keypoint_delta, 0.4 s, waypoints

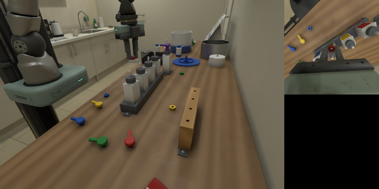R -51 158 618, 0 100 0, 80 0 60, 23. Base. Camera 330, -3 49 87, 100 7 0

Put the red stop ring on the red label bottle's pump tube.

R577477590528500488469500513 B500500500
